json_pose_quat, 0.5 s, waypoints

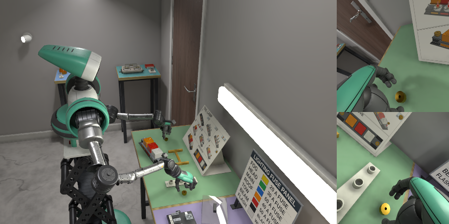R 459 -347 44, 0 0 -100, 100 0 0, 50, tips 15 15 124, 24 80 125, 6 80 125, -10 40 66, -21 39 60. L 516 180 43, -1 0 -100, -65 -76 0, 50, tips 15 -15 124, 24 -79 125, 6 -80 125, -10 -40 66, -21 -39 59. Base. Camera 9 -1458 1124, 27 84 -46, 96 -29 2
{"right": {"position": [0.459, -0.347, 0.044], "rotation": [0.003, 0.709, 0.706, -0.001], "gripper": 0.050, "thumb": [0.015, 0.015, 0.124], "index": [0.024, 0.080, 0.125], "middle": [0.006, 0.080, 0.125], "ring": [-0.010, 0.040, 0.066], "little": [-0.021, 0.039, 0.060]}, "left": {"position": [0.516, 0.180, 0.043], "rotation": [0.001, -0.937, 0.349, 0.004], "gripper": 0.050, "thumb": [0.015, -0.015, 0.124], "index": [0.024, -0.079, 0.125], "middle": [0.006, -0.080, 0.125], "ring": [-0.010, -0.040, 0.066], "little": [-0.021, -0.039, 0.059]}, "base": [0.000, 0.000, 0.000]}

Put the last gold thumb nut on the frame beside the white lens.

{"right": {"position": [0.459, -0.346, 0.044], "little": [-0.022, 0.039, 0.059]}, "left": {"position": [0.516, 0.180, 0.019], "gripper": 0.034, "thumb": [0.015, -0.027, 0.123], "index": [0.023, -0.072, 0.124], "middle": [0.006, -0.072, 0.124], "ring": [-0.010, -0.040, 0.065], "little": [-0.021, -0.039, 0.058]}}
